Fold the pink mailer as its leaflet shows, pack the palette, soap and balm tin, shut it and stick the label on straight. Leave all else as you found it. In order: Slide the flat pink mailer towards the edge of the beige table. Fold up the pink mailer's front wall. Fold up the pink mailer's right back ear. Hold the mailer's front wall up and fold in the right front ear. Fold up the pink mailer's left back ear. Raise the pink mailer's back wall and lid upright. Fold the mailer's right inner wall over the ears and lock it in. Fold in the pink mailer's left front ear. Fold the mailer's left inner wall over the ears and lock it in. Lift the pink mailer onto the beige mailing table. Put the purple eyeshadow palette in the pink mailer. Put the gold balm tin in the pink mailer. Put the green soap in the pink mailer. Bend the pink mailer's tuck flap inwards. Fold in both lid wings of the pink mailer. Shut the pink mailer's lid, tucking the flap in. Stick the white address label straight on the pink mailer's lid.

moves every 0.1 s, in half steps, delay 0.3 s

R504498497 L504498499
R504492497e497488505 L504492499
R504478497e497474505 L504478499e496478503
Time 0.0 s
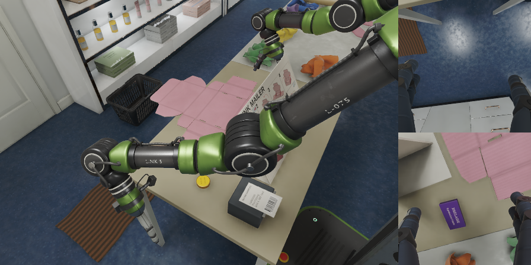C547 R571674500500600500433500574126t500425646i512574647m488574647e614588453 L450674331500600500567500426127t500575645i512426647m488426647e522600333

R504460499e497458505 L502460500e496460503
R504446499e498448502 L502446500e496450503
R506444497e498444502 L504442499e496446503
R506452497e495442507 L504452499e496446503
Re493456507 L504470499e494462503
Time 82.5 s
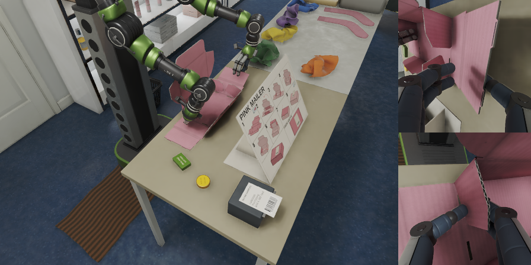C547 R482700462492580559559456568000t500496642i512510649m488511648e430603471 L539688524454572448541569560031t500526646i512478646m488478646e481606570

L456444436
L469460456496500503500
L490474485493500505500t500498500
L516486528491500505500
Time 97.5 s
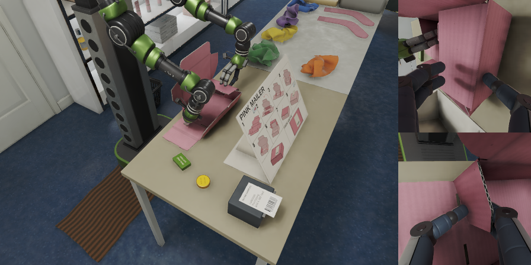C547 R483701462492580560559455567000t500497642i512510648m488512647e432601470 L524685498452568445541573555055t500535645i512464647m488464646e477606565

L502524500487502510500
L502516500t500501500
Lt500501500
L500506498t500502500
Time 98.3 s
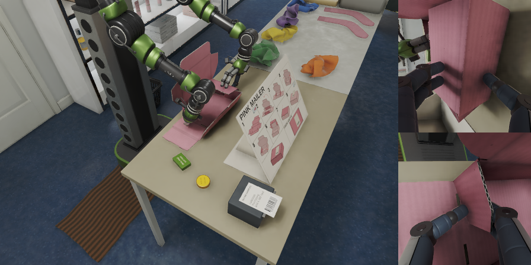C547 R483701462492580560559455567000t500497642i512510648m488512647e432601470 L525690498446557439535582546057t500536645i512463647m488462646e483604563

L508506501517512477500t500525499i500475499m500477500
L514504500518520471500t500521499i500472498m500471498
L517500495516526471500t500511500i500485500m500482499
L519498493510532472500t500504500i500496500m500495499
L519498489506536475500t500502500i500502501m500503500
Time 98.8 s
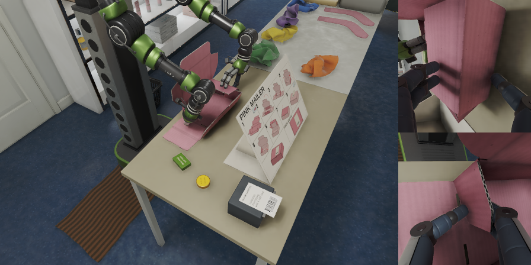C547 R483701462492580560559455567000t500497642i512510648m488512647e432601470 L525691499447562442540578548084t500552646i512451647m488451647e482604563

L519498489504538475500
L518496487502538475500
L518498485499540480500i500501500
L515500481498542484500i500502500
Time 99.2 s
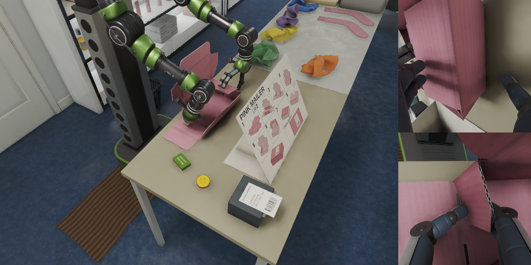C547 R483701462492580560559455567000t500497642i512510648m488513647e432601470 L528691498450575456560566544110t500563646i512436646m488436646e481604562

L515502477496544486500m500502501
L515500477494544487500i500503501
L515500477494544489500i500504501
L515502477493544491500i500505501m500503501
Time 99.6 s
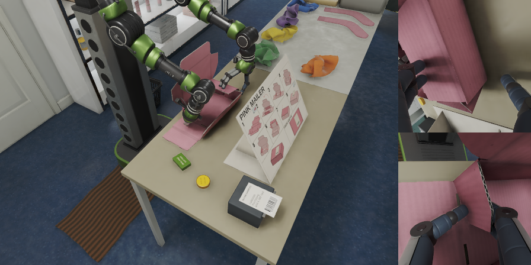C547 R483701462492580560559455567000t500497642i512510648m488513647e432601470 L531690496451581467576558528111t500563646i512436646m488437646e483603559

L512504476493544495500m500504501
L510504476493544497500i500506501
L510504476496544501500m500505501
L510504476496542501500i500507501m500506501
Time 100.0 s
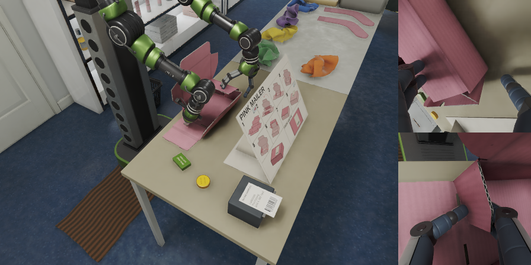C547 R483701462492580560559455567000t500497642i512510648m488513647e432601470 L533690492449583478584553505111t500563646i512435646m488436646e486601555

L507504483496530501500i500507502
L504504489498516500500i500507502m500506501
Li500507502
L502502500i500508502m500506502
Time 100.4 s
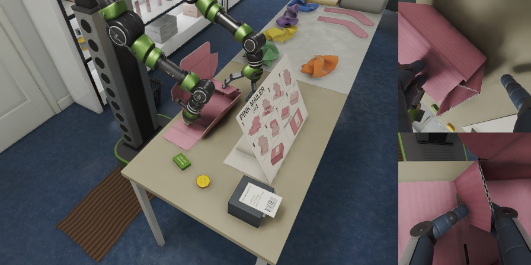C547 R483701462492580560559455567000t500497642i512510648m488513647e432601470 L535690489444582489583553482111t500563646i512436646m488436646e493597548

hold
Lt500490500i500508501m500506501
Lt500476502m500506501
Lt500474501
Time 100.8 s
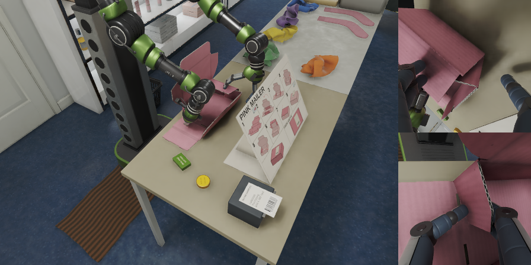C547 R483701462492580560559455567000t500497642i512510648m488513647e432601470 L535690488443582493581553475110t500563646i512437647m488437647e495595546

Lt500478500i500506501
Lt500481500
Lt500483499
Lt500484499
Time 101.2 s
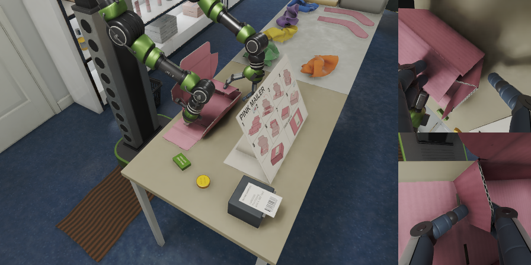C547 R483701462492580560559455567000t500497642i512510648m488513647e432601470 L535690488443582493581554475086t500540647i512438646m488438647e495595546

Lt500484498
Lt500484497i500505501
hold
hold
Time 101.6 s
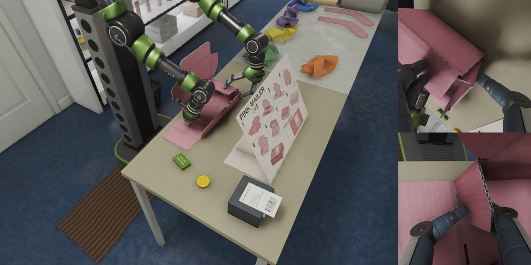C547 R483701462492580560559455567000t500497642i512510648m488513647e432601470 L535690488443582493581553475067t500522647i512438646m488439647e495595546

hold
hold
Lt500495499
Lt500490498
